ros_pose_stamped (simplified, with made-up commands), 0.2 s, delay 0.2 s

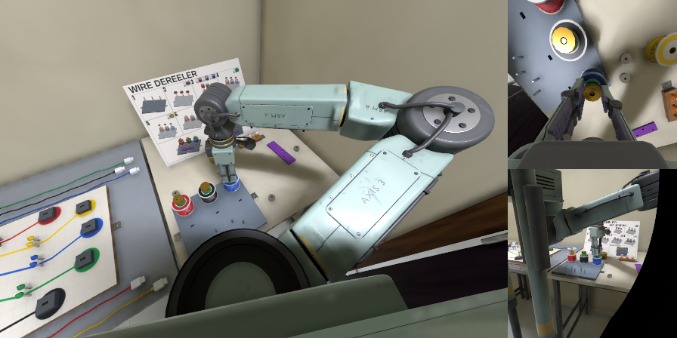R 559 14 878, -1 0 -100, 100 -8 -1, 27. Base. Head -10 54. Camera 228 -12 1338, 58 -10 -81, -17 -99 0
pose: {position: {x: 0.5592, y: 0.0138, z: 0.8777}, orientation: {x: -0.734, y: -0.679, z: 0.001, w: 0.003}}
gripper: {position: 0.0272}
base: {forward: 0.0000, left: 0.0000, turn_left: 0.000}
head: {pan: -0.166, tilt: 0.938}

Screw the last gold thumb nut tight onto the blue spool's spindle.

pose: {position: {x: 0.5592, y: 0.0138, z: 0.8777}, orientation: {x: -0.588, y: -0.809, z: 0.001, w: 0.002}}
gripper: {position: 0.0384}
